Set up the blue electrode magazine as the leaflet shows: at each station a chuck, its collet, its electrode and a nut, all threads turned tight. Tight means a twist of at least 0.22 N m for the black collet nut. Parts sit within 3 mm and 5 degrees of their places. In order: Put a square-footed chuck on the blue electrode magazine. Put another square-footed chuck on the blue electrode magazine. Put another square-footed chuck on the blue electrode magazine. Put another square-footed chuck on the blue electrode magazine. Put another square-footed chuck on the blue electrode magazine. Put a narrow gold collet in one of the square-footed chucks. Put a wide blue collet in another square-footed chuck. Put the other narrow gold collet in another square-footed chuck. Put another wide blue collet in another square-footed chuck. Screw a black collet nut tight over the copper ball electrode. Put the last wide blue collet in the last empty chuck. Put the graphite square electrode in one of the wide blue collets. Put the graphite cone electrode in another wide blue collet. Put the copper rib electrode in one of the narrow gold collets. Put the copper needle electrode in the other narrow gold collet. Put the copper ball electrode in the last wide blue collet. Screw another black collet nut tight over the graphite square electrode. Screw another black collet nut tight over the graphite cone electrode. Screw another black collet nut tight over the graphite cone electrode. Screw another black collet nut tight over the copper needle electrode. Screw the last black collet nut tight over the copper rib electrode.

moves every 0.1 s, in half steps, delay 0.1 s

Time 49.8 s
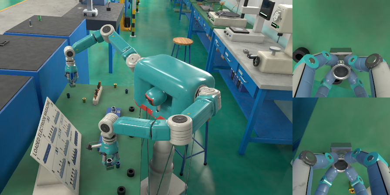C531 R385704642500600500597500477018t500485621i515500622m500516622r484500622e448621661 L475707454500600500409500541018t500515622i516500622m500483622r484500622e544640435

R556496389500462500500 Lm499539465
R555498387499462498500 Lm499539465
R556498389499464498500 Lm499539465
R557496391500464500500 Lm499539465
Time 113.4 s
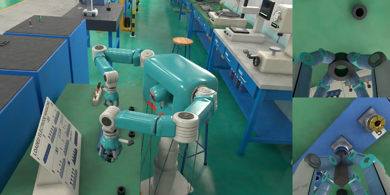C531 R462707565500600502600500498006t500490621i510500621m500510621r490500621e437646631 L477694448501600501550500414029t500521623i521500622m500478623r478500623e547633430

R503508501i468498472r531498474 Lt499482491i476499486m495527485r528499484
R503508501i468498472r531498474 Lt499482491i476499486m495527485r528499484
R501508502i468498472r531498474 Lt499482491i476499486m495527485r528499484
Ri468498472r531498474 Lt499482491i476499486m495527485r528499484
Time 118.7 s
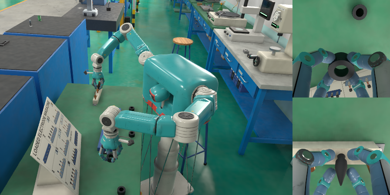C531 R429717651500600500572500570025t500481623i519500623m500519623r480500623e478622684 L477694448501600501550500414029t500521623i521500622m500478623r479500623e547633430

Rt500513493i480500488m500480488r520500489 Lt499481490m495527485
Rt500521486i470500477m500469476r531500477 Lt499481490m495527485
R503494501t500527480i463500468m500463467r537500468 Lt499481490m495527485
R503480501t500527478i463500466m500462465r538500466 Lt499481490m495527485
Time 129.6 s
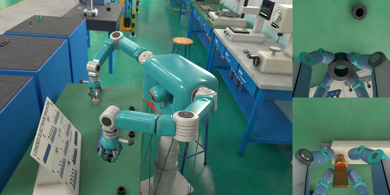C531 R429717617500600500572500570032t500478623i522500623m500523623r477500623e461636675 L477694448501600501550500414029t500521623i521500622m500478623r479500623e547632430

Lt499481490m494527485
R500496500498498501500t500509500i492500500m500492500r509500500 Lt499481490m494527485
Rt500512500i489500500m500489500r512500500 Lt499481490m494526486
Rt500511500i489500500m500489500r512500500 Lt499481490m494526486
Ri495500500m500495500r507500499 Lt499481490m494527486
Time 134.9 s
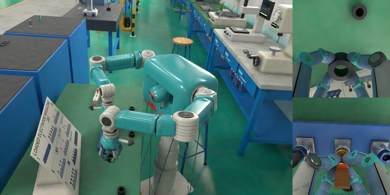C531 R462709527500600500569500572011t500489623i512500622m500514622r488500623e440651595 L477694448501600501550500414029t500521623i521500622m500478623r479500623e547632430

R503508501 Lt499481490m494526486
R501506502 Lt499481490m494526486
R501506502 Lt499481490m494526486
Lt499481490m494526486
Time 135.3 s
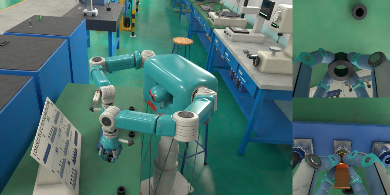C531 R462711527500600500569500572011t500489623i512500622m500514622r488500623e440652595 L477694448501600501550500414029t500521623i521500622m500478623r479500623e547632430

R503502501 Lt499481490m494526486
Rt500520486i474501482m500470478r528501480 Lt499481490m494526485
Lt499481490m494526485
R501496502i474501482r528501480 Lt499481490m494526486
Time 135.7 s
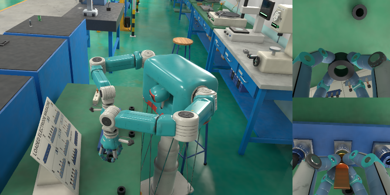C531 R462711527500600499569500572011t500489622i512500622m500513622r488500623e440652595 L477694448501600501550500414029t500521623i521500622m500478623r479500623e547632430

Ri474501482r528501480 Lt499481490m494526486
Ri474501482r528501480 Lt499481490m494526486
R503498501i474501482r528501480 Lt499481490m494526486
Ri474501482r528501480 Lt499481490m494526486
Ri474501482r528501480 Lt499481490m494526486
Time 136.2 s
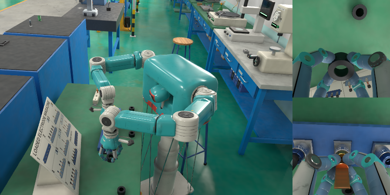C531 R462711527500600500569500572011t500489622i512500622m500513622r488500623e440652595 L477694448501600501550500414029t500521623i521500622m500478623r479500623e547632430

Rt500512493i484501491m500482489r517501490 Lt499481490m494526486
Rt500501499i498500499m500498499r502500499 Lt499481490m494526486
R503498501500502500500t500499500i501500500m500501500r499500500 Lt499481490m494526486
Rt500498500i502500500m500502500r498500500 Lt499481490m494526486
R501490502t500497500i503500500m500503500r497500500 Lt499481490m494526486
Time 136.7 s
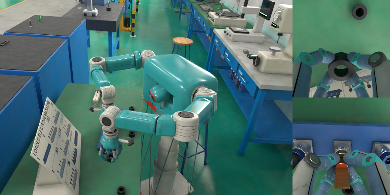C531 R462711527500600500570500572014t500487623i514500622m500515623r486500623e440652595 L477694448501600501550500414029t500521623i521500622m500478623r479500623e547632430

R501472502t500492500i507500500m500507500r493500500 Lt499481490m494526486
R500446500t500491500i509500500m500508500r492500500 Lt499480490m494526486
R503422501i506500501m500505500 Lt499480490m494526486
R496420519 Lt499481490m494526486
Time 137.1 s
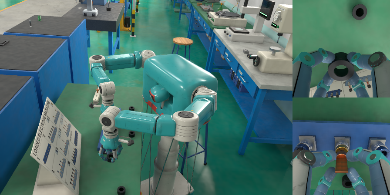C531 R462703527500600499570500572029t500480623i520500622m500522623r480500623e439649596 L477694448501600501550500414029t500521623i521500622m500478623r479500623e547632430

R483440558 Lt499481490m494526486
R471466592 Lt499481490m494526486
R466486613 Lt499481490m494526486
R464498620 Lt499481490m494526486
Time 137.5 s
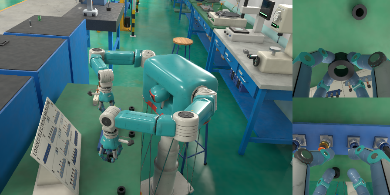C531 R458693541500600499570501572032t500477623i522500623m500523623r477500623e437642607 L477694448501600501550500414029t500521623i521500622m500478623r479500623e547632430

R463502621 Lt499480490m494526486
R463502621 Lt499480490m494526486
R463502623 Lt499481490m494526486
R464502620 Lt499481490m494526486
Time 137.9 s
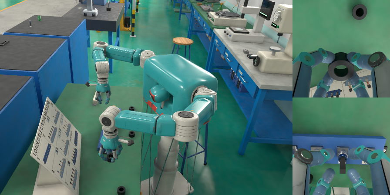C531 R450694568500600499570500572032t500477623i522500623m500523623r477500623e438641636 L477694448501600501550500414029t500521623i521500622m500478623r479500623e547632430

R464502620500502500500 Lt499481490m494526486
R463502621e570466617 Lt499481490m494526486
R463502621e579456601 Lt499480490m494526486
R463502621 Lt499480490m494526486
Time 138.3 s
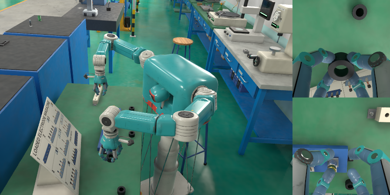C531 R442694594500600499570500571032t500477623i522500623m500523623r477500623e450635663 L477694448501600501550500414029t500521623i521500622m500478623r479500623e547632430

R463502621500502500500 Lt499480490m494526486
R463502621 Lt499481490m494526486
R463504621501502502500 Lt499481490m494526486
R465510612 Lt499481490m494526486
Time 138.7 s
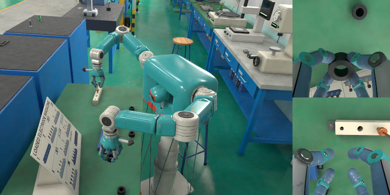C531 R434696621501600499571500570032t500477623i522500623m500523623r477500623e469626679 L477694448501600501550500414029t500521623i521500622m500478623r479500623e547632430

R470522590 Lt499481490m494526486
R480528561 Lt499480490m494526486
R492522529 Lt499480490m494526486
R498510507 Lt499480490m494526486
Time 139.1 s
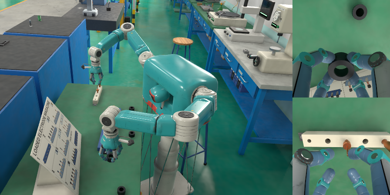C531 R428700638500600499571500570032t500477623i522500623m500523623r477500623e478622684 L477694448501600501550500414029t500521623i521500622m500478623r479500623e547632430

Lt499481490m494526486
Lt499481490m494526486
Lt499481490m494526486
Lt499481490m494526486
R503500503 Lt499480490m494526486
R505506513 Lt499480490m494526486
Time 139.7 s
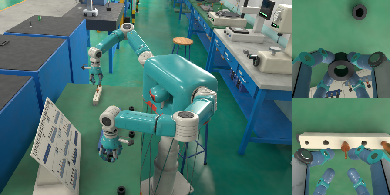C531 R428701638500600500571500570032t500477623i522500623m500523623r477500623e478622684 L477694448501600501550500414029t500521623i521500622m500478623r479500623e547632430

R505520518 Lt499480490m494526486
R504538509500502500500 Lt499481490m494526486
R503552501 Lt499481490m494526486
R500556500 Lt499481490m494526486
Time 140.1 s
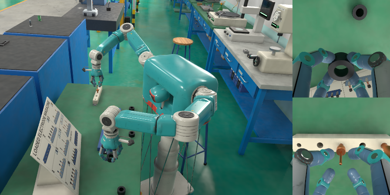C531 R429708640500600500572500570032t500477623i522500623m500523623r477500623e478622684 L477694448501600501550500414029t500521623i521500622m500478623r479500623e547632430

R501546502 Lt499481490m494526486
R503528501 Lt499480490m494526486
R503510501 Lt499480490m494526486
R502502499 Lt499480490m494526486
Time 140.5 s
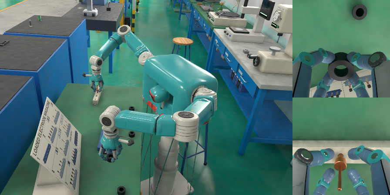C531 R429717640500600500572500570032t500477623i522500623m500523623r477500623e474626683 L477694448501600501550500414029t500521623i521500622m500478623r479500623e547632430

Lt499481490m494526486
Lt499481490m494526486
Lt499481490m494526486
Rt500507500i492500500m500493500r508500500 Lt499480490m494526486
R501496502500498500500t500512500i488500500m500489500r512500500 Lt499480490m494526486
Rm500489500r512500500 Lt499480490m494526486
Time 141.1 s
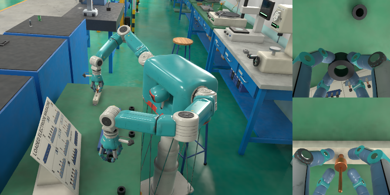C531 R429717640500600500572500570030t500479623i521500623m500522623r478500623e474626683 L477694448501600501550500414029t500521623i521500622m500478623r479500623e547632430

Rt500507497i488500495m500489496r511500495 Lt499481489m494526486
Rt500516490i475500484m500476485r525500484 Lt499481489m494526486
Rt500522483i467500473m500468474r533500473 Lt499481490m494526486
R502492499t500523484i467500473m500468474r533500473 Lt499480489i477500487m494527485r531500480
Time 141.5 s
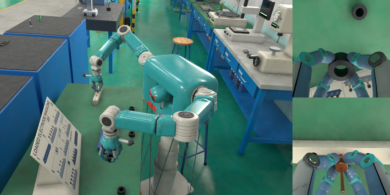C531 R429717640500600500571500571012t500488622i512500623m500513623r487500623e474626683 L477694448501600501550500414029t500521623i521500622m500478623r479500623e547632430

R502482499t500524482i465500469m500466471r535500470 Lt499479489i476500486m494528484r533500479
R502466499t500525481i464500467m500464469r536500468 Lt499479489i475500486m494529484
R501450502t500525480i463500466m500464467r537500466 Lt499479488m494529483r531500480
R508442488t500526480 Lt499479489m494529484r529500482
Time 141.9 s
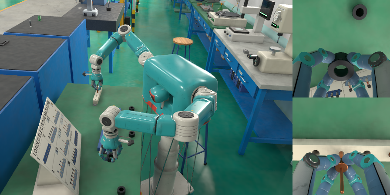C531 R429714640500600500571500570010t500489621i511500622m500513622r488500622e475625683 L477694448501600501550500414029t500520623i521500622m500478623r479500623e547632430

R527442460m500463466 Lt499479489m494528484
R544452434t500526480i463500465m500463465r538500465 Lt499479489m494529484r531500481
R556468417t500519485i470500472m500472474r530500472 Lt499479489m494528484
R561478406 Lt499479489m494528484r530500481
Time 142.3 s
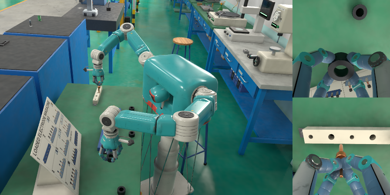C531 R434702632500600500571500570000t500495618i505500619m500505618r494500619e477622683 L477694448501600500550500414029t500520623i521500622m500478623r479500623e547632430

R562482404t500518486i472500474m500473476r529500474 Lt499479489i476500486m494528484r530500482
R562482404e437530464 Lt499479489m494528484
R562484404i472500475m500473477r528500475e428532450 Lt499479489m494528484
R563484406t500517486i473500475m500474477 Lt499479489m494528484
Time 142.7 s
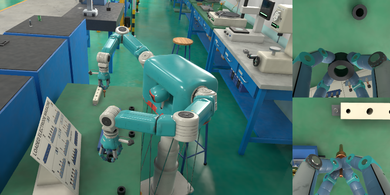C531 R446699611500600500571500570000t500495618i505500619m500506618r494500619e467628678 L477694448501600500550500414029t500520623i521500622m500478623r479500623e547632430

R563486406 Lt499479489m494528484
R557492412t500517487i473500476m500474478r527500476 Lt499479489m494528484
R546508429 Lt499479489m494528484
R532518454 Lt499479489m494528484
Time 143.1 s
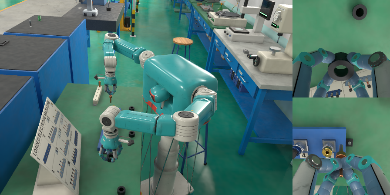C531 R459696590500600499571501570000t500495618i505500619m500506618r494500619e450636662 L477694448501600500550500414029t500520623i521500622m500478623r479500623e547632430

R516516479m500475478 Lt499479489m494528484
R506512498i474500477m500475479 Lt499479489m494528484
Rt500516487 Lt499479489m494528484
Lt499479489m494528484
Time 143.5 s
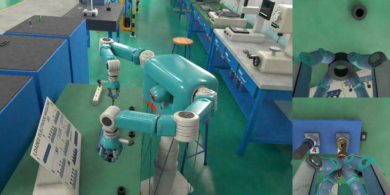C531 R463698583499600499571501570000t500495618i505500619m500506618r494500619e444640653 L478694448501600501550500414029t500520623i521500622m500478623r479500623e547632430

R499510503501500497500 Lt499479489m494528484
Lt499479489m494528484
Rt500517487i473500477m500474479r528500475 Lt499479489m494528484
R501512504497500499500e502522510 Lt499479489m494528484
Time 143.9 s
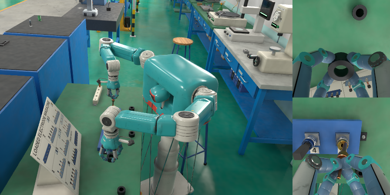C531 R463698583500600500571501570000t500495618i505500619m500506618r494500619e444640653 L477694448501600501550500414029t500520623i521500622m500478623r479500623e547632430

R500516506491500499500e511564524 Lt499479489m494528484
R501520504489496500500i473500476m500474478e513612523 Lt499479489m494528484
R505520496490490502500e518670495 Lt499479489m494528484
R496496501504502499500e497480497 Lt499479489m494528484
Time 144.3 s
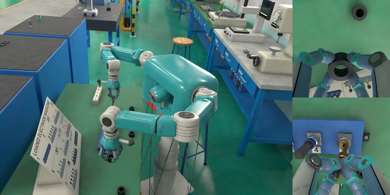C531 R464699583499600494570504571000t500495618i504500618m500505618r493500619e445652655 L478694448501600501550500414029t500520623i521500622m500478623r479500623e547632430

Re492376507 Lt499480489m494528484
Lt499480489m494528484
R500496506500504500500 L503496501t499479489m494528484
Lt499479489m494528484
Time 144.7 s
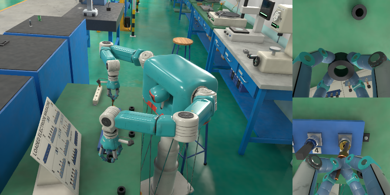C531 R463699583500600496571503571000t500495618i504500619m500505618r493500620e445646655 L477694448501600501550500414029t500520623i521500622m500478623r479500623e547632430

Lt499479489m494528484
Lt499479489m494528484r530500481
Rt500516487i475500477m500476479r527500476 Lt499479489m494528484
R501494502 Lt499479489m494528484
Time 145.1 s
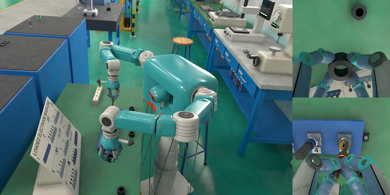C531 R463699583500600496571503570000t500495618i504500619m500506618r493500620e445646655 L477694448501600501550500414029t500520623i521500622m500478623r479500623e547632430

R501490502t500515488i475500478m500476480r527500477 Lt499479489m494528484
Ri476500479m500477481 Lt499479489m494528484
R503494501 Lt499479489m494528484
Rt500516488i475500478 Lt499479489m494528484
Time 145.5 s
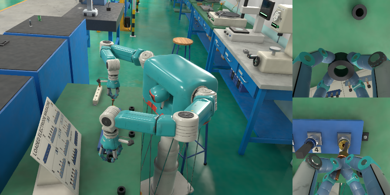C531 R463698583500600496571503570000t500495618i504500619m500505618r493500620e445645655 L477694448501600501550500414029t500520623i521500622m500478623r479500623e547632430

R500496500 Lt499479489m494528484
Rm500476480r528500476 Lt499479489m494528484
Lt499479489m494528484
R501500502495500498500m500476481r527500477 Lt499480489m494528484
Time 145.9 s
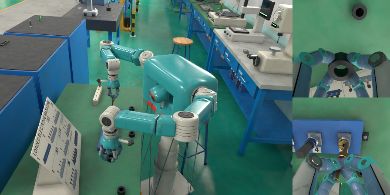C531 R463697583500600496571503570000t500495618i504500619m500505618r493500620e445645655 L477694448501600501550500414029t500520623i521500622m500478623r479500623e547632430

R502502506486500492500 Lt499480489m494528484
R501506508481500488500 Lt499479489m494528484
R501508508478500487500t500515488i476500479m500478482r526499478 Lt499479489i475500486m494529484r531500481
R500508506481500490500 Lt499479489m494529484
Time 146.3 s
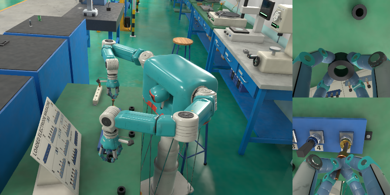C531 R463698584505599488571505570000t500495619i504500619m500505618r493500620e449644662 L477694448501600501550500414029t500520623i521500622m500478623r479500623e547632430

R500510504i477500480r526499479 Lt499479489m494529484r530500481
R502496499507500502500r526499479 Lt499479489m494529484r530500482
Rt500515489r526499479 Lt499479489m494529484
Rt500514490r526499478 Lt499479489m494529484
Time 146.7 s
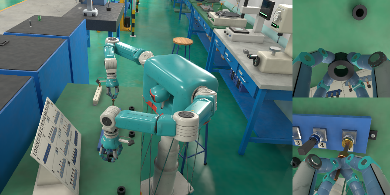C531 R463699584508598482571507570000t500495618i504500619m500505618r492500620e452643666 L477694448501600500550500414029t500520623i521500622m500478623r479500623e547632430

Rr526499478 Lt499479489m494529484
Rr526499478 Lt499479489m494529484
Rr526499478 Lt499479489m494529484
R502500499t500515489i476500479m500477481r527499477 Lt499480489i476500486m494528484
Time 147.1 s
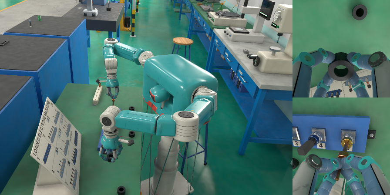C531 R463699584507598483571506570000t500495618i504500619m500505618r492500620e451644665 L477694448501600500550500414029t500520623i521500622m500478623r479500623e547632430

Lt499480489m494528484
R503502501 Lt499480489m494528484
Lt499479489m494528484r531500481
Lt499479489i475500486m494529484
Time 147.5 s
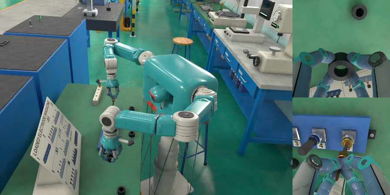C531 R463699584507598483571507570000t500495619i504500619m500506618r493500620e451644665 L477694448501600501550500414029t500520623i521500622m500478623r479500623e547632430

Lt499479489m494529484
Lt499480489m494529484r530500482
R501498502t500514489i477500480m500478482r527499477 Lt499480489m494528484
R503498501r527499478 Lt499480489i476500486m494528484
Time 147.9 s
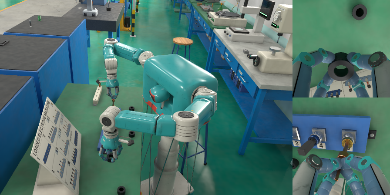C531 R463699584507598483571506570000t500495619i504500619m500505618r492500620e451644665 L477694448501600501550500414029t500520623i521500622m500478623r479500623e547632430

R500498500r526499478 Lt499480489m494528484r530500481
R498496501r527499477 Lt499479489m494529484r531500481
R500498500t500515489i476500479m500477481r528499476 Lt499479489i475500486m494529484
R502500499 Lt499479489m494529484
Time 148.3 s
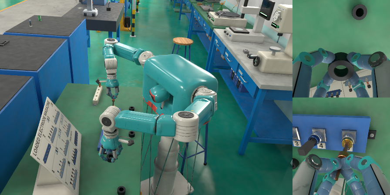C531 R463699584508598483571506570000t500495618i504500619m500505618r493500620e451644665 L477694448501600501550500414029t500520623i521500622m500478623r479500623e547632430

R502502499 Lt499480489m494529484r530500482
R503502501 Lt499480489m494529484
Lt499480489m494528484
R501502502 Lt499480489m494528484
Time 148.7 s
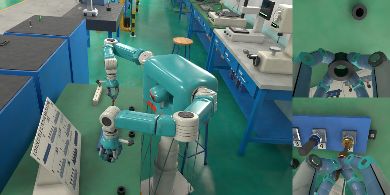C531 R463699584507598483571506570000t500495619i505500619m500506618r493500620e450644664 L477694448501600501550500414029t500520623i521500622m500478623r479500623e547632430

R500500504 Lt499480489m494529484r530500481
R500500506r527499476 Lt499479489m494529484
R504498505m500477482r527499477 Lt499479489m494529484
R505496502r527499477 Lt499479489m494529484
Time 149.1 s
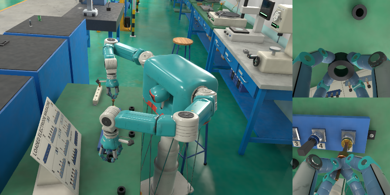C531 R463699584507598483571507570000t500495619i504500619m500505618r493500620e451644665 L477694448501600501550500414029t500520623i521500622m500478623r479500623e547632430

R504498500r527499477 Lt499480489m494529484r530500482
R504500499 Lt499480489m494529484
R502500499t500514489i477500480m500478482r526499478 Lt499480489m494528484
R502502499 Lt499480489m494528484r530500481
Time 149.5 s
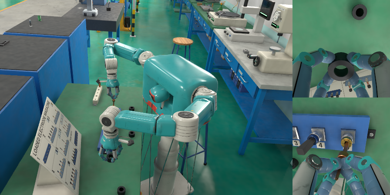C531 R463699584508598483571506570000t500494619i504500619m500505618r493500620e451644665 L477694448501600501550500414029t500520623i521500622m500478623r479500623e547632430

R503502501 Lt499480489m494529484
R503502501 Lt499480489m494529484
R502502499 Lt499479489m494529483r531500481
R502502499t500515489i476500479m500477481r527499476 Lt499479489m494529483
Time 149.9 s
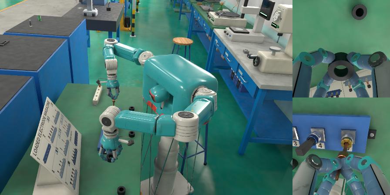C531 R464700584508598483571506570000t500495618i504500619m500505618r493500620e451644665 L477694448501600501550500414029t500520623i521500622m500478623r479500623e547632430

R502502499 Lt499480489m494529483r530500481
R503502501 Lt499480489m494529484r530500482
R503502501 Lt499480489m494529484
R502502499 Lt499480489m494529484r530500481
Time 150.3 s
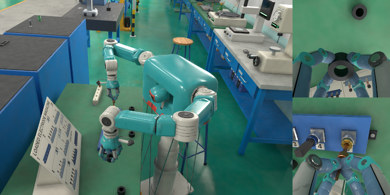C531 R464701584508598483571506570000t500495619i504500619m500505618r493500620e450645664 L477694448501600501550500414029t500520623i521500622m500478623r479500623e547632430

R502504499 Lt499480489m494529483
Lt499480489m494529483
R502502499 Lt499480489m494529483
R502502499t500515489m500478482r527499477 Lt499479489m494529483r531500481
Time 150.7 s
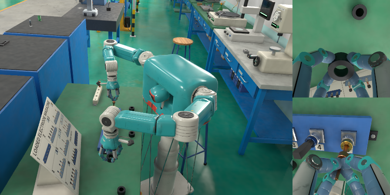C531 R464702584508598483571506570000t500494619i504500619m500505618r493500620e450646664 L477694448501600501550500414029t500520623i521500622m500478623r479500623e547632430

R502504499 Lt499479489m494529483
Rt500514489i477500480r526499478 Lt499480489m494529483
R503502501 Lt499480490m494529484r530500482
R503502501 Lt499480490m494529484
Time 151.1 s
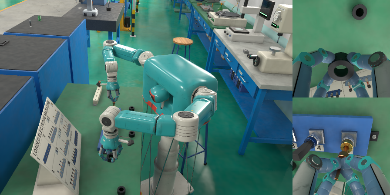C531 R464703583508598483571506570000t500495619i504500619m500505618r492500620e450647664 L477694448501600501550500414029t500520623i521500622m500478623r479500623e547632430

R502502499 Lt499480490m494529484
R502502499 Lt499480489m494528484
R502504499 Lt499480489i476500486m494528484r529500483
Ri476500479m500477481r527500476 Lt499480489m494528484
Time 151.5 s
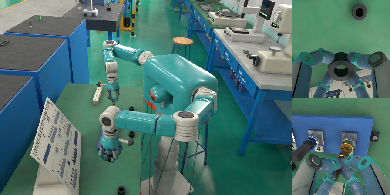C531 R464704583507598483571506570000t500495619i504500619m500505618r492500620e450648664 L477694448501600501550500414029t500521623i521500622m500478623r479500623e547632430

R502502499 Lt499480489m494528484r529500482
R502502499t500516488r528499476 Lt499480489m494528484r530500481
R502502499 Lt499480489m494528484
R502502499501500502500i475500478m500476480 Lt499480489m494529484
